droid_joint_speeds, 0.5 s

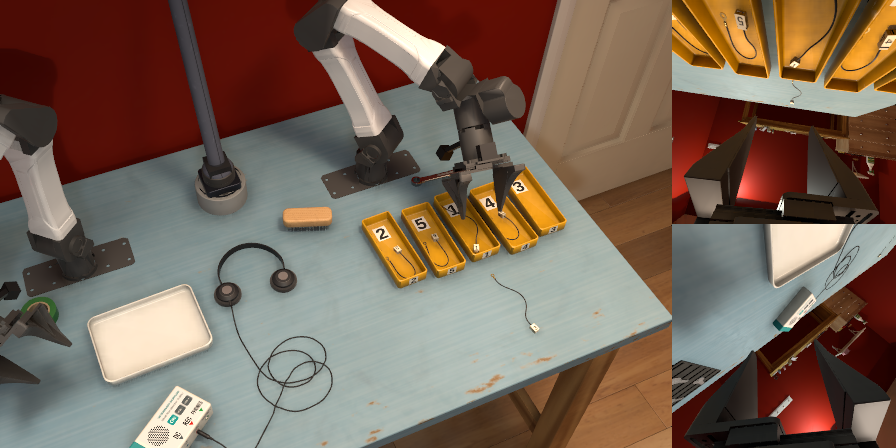R joints -43 -5 122 56 35 -40, 316 -369 115, 61 55 -57, -23 81 53, 75. L joints -37 -30 139 32 57 -33, 308 399 110, 75 -11 -65, 14 99 0, 68. Camera 1048 -201 1189, -58 25 -77, 39 92 0

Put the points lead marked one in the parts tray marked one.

[0.00, 0.00, 0.00, 0.00, 0.00, 0.00, 0.00, -0.12, -0.10, -0.13, 0.19, -0.16, -0.06, 0.00]
